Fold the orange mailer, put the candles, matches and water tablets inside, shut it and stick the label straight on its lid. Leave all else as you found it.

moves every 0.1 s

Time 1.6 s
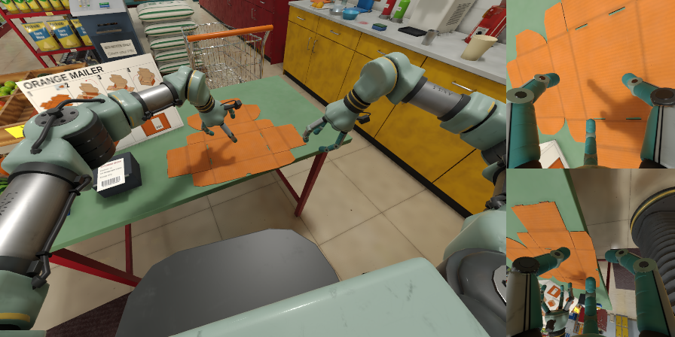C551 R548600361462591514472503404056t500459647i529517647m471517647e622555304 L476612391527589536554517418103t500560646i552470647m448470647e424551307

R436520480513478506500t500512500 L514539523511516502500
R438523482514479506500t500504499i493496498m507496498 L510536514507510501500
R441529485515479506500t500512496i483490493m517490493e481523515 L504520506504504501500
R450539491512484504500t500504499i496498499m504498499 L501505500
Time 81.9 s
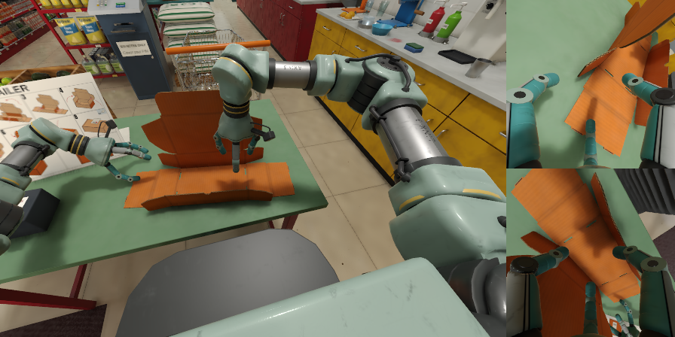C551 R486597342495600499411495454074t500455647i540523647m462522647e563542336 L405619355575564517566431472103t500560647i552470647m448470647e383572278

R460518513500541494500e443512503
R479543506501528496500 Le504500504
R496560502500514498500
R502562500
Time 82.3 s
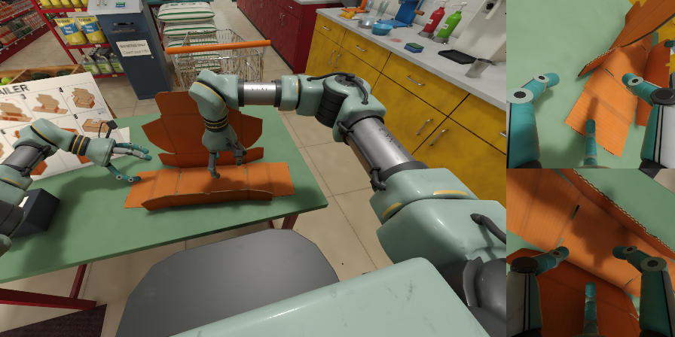C551 R478612345501600499401501486074t500455647i540523647m462522647e548550337 L405620355575564517566430472103t500560647i552470647m448470647e383572278

R502554500
R501547498
R501536498
R501524499 L502499498
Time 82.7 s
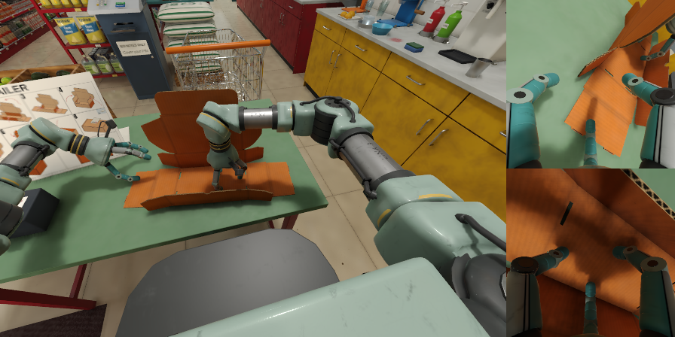C551 R478629345501600499401500486074t500455647i540523647m462522647e547563336 L405619355575564517566430472103t500560647i552470647m448470647e383572278

R501515499
R502513499
R503514499i499501500
Rm499502501
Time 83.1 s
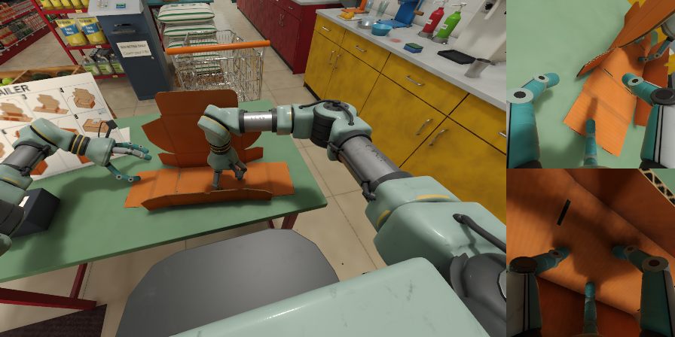C550 R477630346500600500401500486074t500455646i540522646m462521646e547565336 L405619356575564517566431472103t500560647i552470647m448470647e383573279

hold
Ri498501501
hold
Ri498502502m498503502
R503513502500499500500 L501499499500499500500
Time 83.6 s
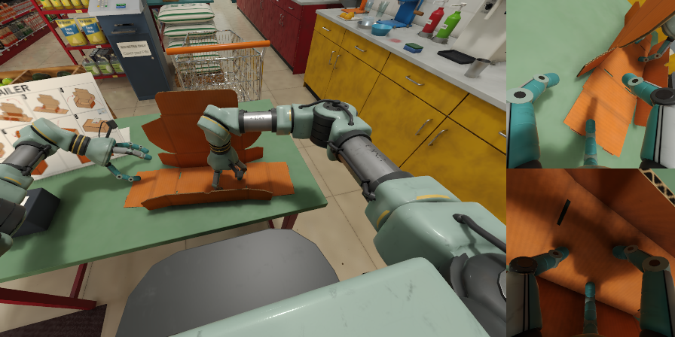C550 R477630346500600500401500486074t500455646i540522646m462521646e547565336 L405619356575564517566431472103t500560647i552470647m448470647e383573280

R504513505500497500500i497502502 L502499499500497500500
R506514511500495499500 L503500498500495500500
R507514517500493499500t500500501m497504502 L504500497500493500500
R508514520501492499500 L504500496500492500500
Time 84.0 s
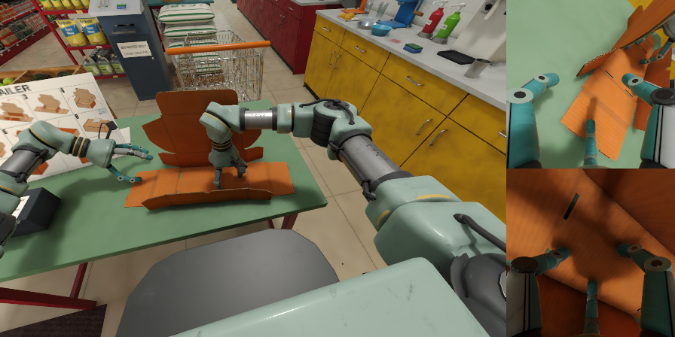C550 R478630350499600499402499480074t500456646i545527647m467522646e547564337 L405619356573564522568431476103t500560647i552470647m448470647e380575276

R509514522501492499500i490497501m491503502 L505499497500492500500
R509514519501493499500i489495501m489503502 L505499498500493500500
R509514516501495499500t500497501i488493500m488503502 L505499499500495500500
R508514510502497499500i488491500m487503502 L503498499500497500500
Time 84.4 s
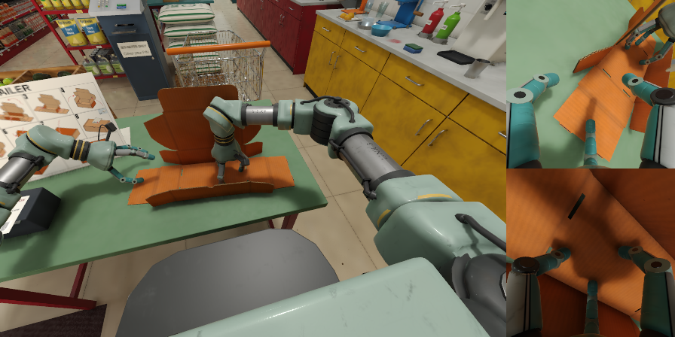C550 R479630355499600499404499472074t500458646i544530647m467523646e547563337 L407619355571564528570431482103t500560647i552470647m448470647e377578270

Rt500496501i487490500m486503502
R506514504t500495500i487489499m485502501 L501499500
Rt500494501i486488499m485502501
Ri486487499m486502501
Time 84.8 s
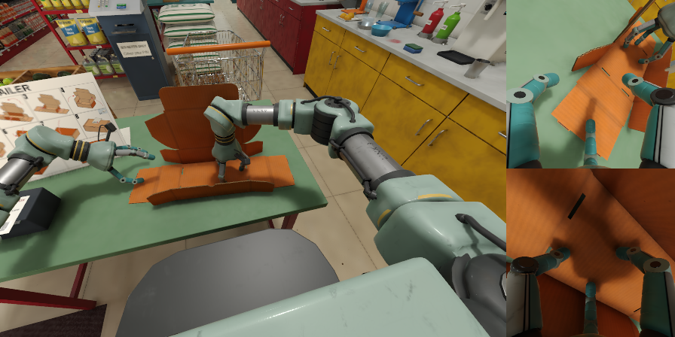C550 R479630355499600499404499472074t500457646i539526647m461523646e548563337 L407619355571564529570431482103t500560647i552470647m448470647e376578269

Rt500494501i487487499m488503501
Ri490489499
Rt500493501i493491499 L501500501
Ri496495500
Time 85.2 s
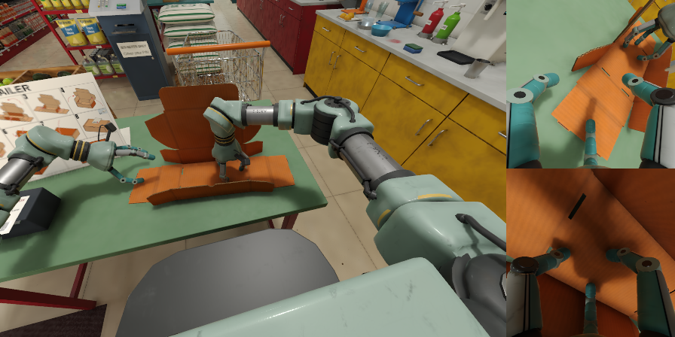C550 R479630355499600501404500471066t500457646i531516645m460523646e547563337 L407619355571564528570431482103t500560647i552470647m448470647e376578269

Rt500492501i500498500m490502502
Rt500491502i502500501
Ri503501501
Ri504502501
Rt500491501i506503501
Rt500490501i507504502 L506499503500502500500
Ri508505502m489501502 L517499508500506500500
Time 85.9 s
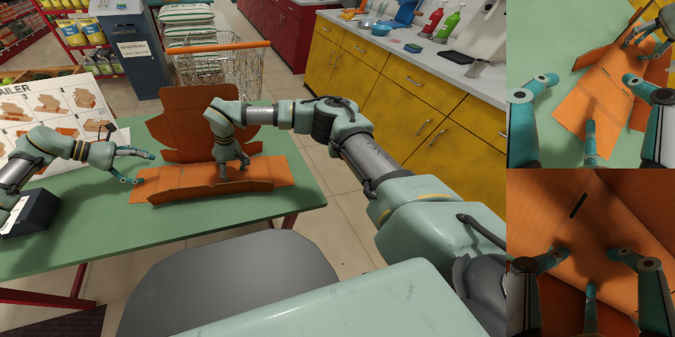C550 R480630356500600501404500471069t500455647i533517645m461524646e548563337 L407619355571564528570431482103t500560647i552470647m448470647e377578269

Ri509506502 L528499512500510500500
Ri510507502m489500502 L535500512500512500500
Ri511508502 L532499504500510500500
Ri511508502 L524500488
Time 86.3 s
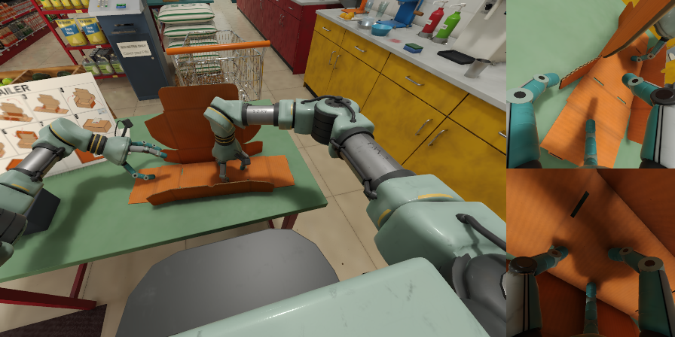C550 R480630356499600502404500471071t500454647i534518646m461524647e548563337 L416619358574564520567430474103t500560647i552470647m448470647e383577277

Rt500494501i512509502m489499501 L516499474
Ri512509502 L512500466
Ri512509502 L514499466500501500500
Rt500495501i513510502m491499501 L518499468
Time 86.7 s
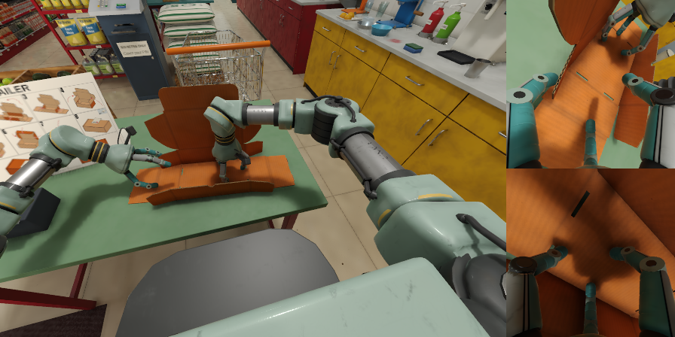C550 R480630356499600501404500471074t500453647i536520646m459523647e548563337 L423619347575564518566431471104t500560647i553470647m448470647e376580267

Rm491499501 L524499473
Rt500496501i513510502m492498501 L529500477i498501500
R504514499499500499500t500496500i509507501m495499500 L531499485i498502500
Rt500503499i498500500m504497499 L531499493
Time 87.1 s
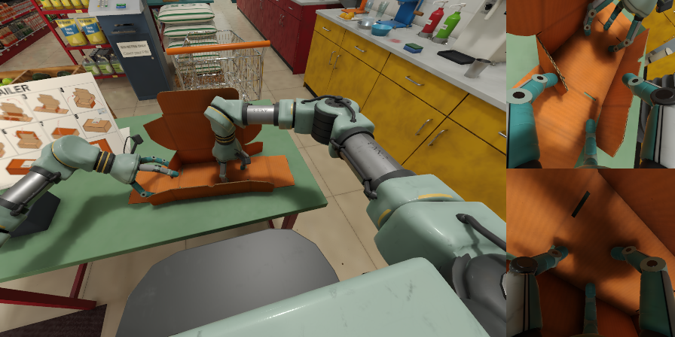C550 R480630356499600501404499471076t500454647i537521646m459524647e548563337 L432619338575564517566431471105t500560647i553468646m448470647e373583260

Rt500507499i492496499m510494498 L517499499i497503500
Rt500509499i490495499m513493498 L488500499i497504500
Ri490494499 L459499498
Ri492495500m505497500 L444499496
